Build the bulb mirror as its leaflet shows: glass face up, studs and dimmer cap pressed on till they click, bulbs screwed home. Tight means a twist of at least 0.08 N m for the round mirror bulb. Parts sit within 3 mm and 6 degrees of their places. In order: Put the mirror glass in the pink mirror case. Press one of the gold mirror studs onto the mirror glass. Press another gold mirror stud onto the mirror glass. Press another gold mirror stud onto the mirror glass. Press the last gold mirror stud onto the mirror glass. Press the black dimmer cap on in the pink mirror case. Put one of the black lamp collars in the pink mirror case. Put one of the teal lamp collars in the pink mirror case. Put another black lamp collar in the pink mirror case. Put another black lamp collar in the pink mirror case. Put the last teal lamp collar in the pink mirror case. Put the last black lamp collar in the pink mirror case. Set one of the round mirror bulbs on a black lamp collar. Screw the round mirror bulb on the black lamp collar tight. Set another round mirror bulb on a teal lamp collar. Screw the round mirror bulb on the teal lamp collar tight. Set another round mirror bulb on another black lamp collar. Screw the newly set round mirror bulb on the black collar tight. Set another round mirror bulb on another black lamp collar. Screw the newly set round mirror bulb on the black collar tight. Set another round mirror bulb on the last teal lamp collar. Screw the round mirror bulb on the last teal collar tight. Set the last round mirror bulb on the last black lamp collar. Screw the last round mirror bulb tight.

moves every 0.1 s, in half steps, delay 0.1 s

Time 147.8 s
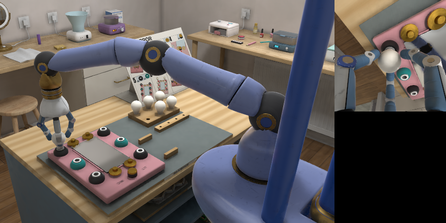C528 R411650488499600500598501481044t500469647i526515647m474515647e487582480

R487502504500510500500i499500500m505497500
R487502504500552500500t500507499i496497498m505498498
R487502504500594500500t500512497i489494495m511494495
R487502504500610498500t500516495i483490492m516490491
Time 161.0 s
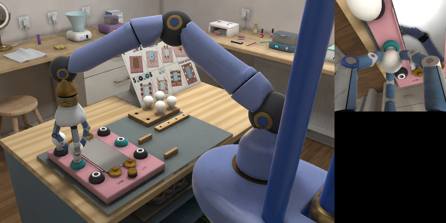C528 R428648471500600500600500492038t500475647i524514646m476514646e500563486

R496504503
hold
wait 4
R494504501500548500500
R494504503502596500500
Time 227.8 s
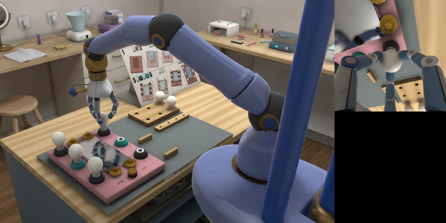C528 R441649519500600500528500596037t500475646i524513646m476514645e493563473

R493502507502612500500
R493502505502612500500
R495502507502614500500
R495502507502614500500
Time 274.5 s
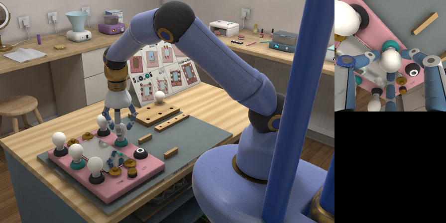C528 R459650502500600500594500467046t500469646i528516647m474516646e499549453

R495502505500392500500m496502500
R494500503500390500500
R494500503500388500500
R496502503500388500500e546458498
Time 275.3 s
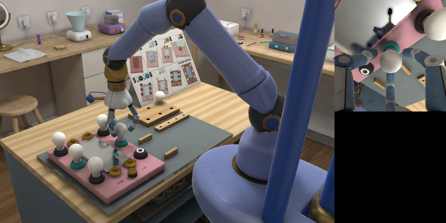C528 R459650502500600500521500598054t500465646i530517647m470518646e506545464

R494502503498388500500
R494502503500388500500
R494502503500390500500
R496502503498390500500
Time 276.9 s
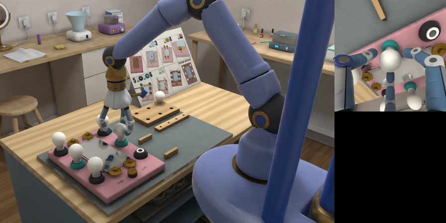C528 R459650502500600500505500400054t500465646i530517647m470518646e518545487

R494502503498390500500
R494502503498388500500
R494502503498388500500
R494502503498398502500
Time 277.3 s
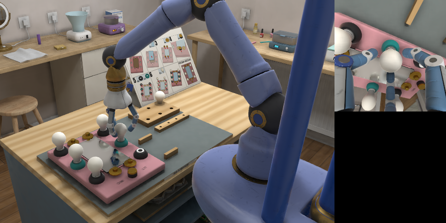C528 R459650502501600500571499430054t500465646i530517647m470518646e520546492

R494502503498436502500
hold
R494502501500498500500
hold
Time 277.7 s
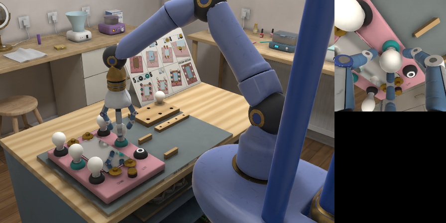C528 R459650502500600500593500462054t500465646i530517647m470518646e522548496

Rt500502500i496498499m501499500
R496500503500504500500t500504500i495497499m503498500
R496500503500506500500t500504500
Rt500504500i496498500m503498500
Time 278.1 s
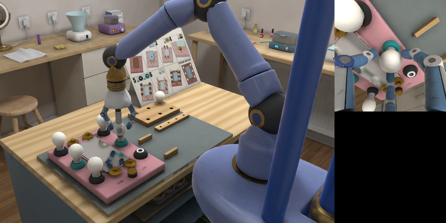C528 R459650502500600500592500460047t500468646i526515646m472517646e522548496

Rt500504500i496498500m503498500
Rt500504500i500501500
R494502501500508500500t500504500i501501500m503498501
R494502501500548500500t500499500m503498501
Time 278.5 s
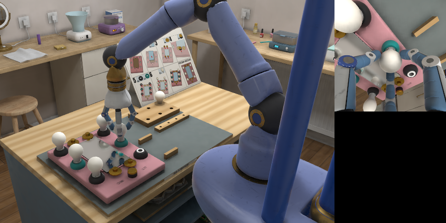C528 R459650503500600500591500459042t500472646i526515647m475515646e522548496

R494502501500592500500t500499500m503498500
R496502503500610500500m505497500
R496502503500614500500t500506499i494497498m505497498
R497502505500614500500t500512496i487493495m510493495
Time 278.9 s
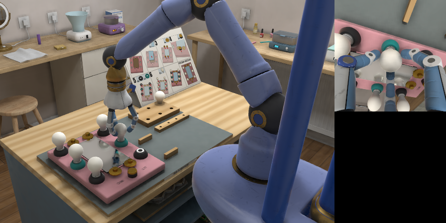C528 R459650502500600500535500406041t500471647i526515647m478514647e519545490

R497502505500614500500t500516494i483490493m515490492
R496502503500612498500i485491494
R496502501500612498500t500514495
R496502501502614500500i487490494m515490493
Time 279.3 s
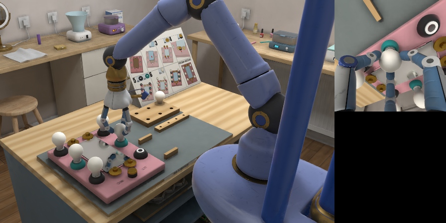C528 R459650502500600500461500408038t500473646i523515646m478513646e517544486

R496502501502614500500
R496502501500612500500
R496502501500612498500
R496502501500614498500
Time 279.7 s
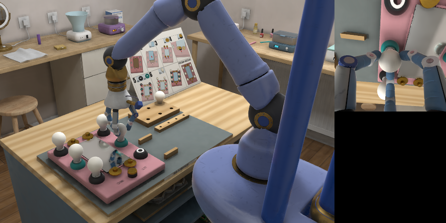C528 R459650503500600500402500480038t500472646i523514646m478513646e513543478

R496502501500614500500e515468443
R496502501500612500500
R496502499502612500500i488490495
R496502501502614500500
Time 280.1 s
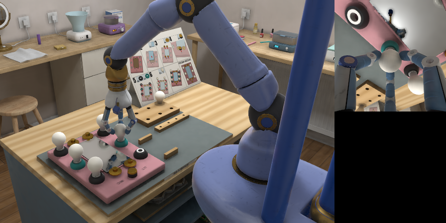C528 R459650503500600500415500553038t500473646i523514646m478513646e511543473

R494502501500614500500
R494502501500612498500
R494502501502612498500i488489495m514489493
R494502501502614500500
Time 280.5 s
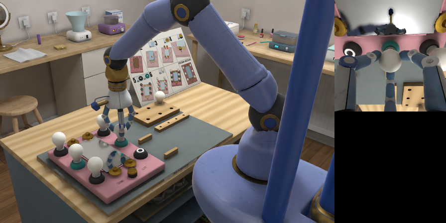C528 R459651503500600500486500599038t500473646i523514646m478513646e508544468

R494502501502614500500
R494502501502612500500
R492502501502612500500
R492502503500614500500i489488494
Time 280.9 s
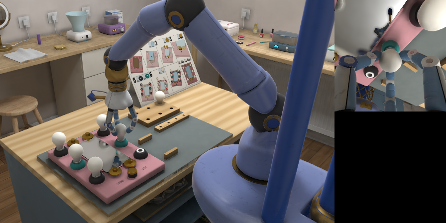C528 R459651502500600500574500567038t500473646i524514646m478513646e503546460

R492502503500612500500
R495502505502598500500
R495502505502582500500
R493502505500576500500
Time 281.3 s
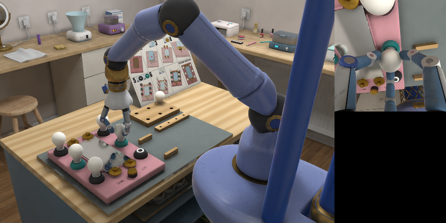C528 R459651502500600500600500505038t500473646i524514646m478513646e501548456

R493502505500576498500
R495502505502576498500i487489494m512487493
R495502507502572500500
R497502507500546500500i485492494
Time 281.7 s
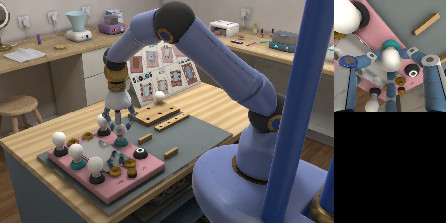C528 R459651502500600500584500445037t500473646i528509646m480514645e498551451

Ri482496493m509486494
R497504505500498500500i481498494
Ri481499494m508484494
hold
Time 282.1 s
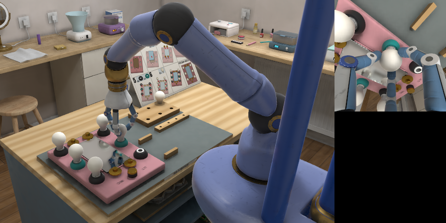C528 R459651502499600499581501441037t500474646i527509646m480514646e498551451

Ri481500494m508483494
hold
Rt500511496i485497495m508488495
Rt500504499i494500499m503495499
R496502503t500499500i501500500m500501500
Rt500499500m499500500
Rt500498500i501501500m498501500
Rt500498500i502502500m498501500
R497500505t500495500i504504500m494503500
R497484505t500491500i506507500m490504500
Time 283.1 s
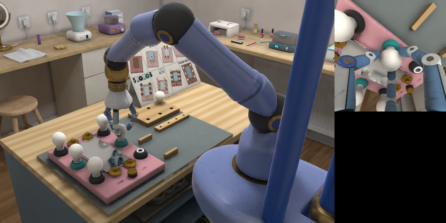C528 R459651502499600499581500441042t500470647i529510646m478516646e498551451

R495466507502498498500t500493500i503507500m491503500
R502460524502478498500m494501500
R510462547500452498500i499503500
R517474566500428498500
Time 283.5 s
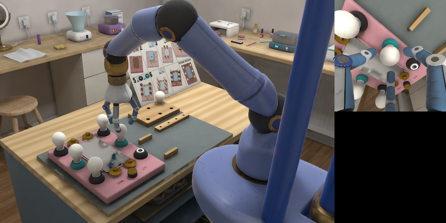C528 R460643505500600500587500451058t500462647i533517647m469519646e501548454

R522488575500412500500m499500500
R523494577500404500500i500501500
R522498573500402500500
R519500568500402500500
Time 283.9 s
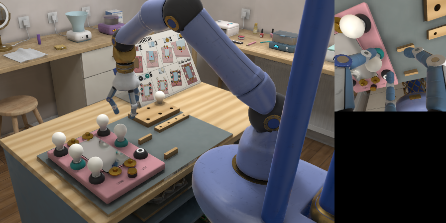C528 R465640518501600500600499507059t500462647i533518647m468519646e504547464

R517500566500402500500
R519500564500402500500
R519502564498402500500
R516502562498402500500
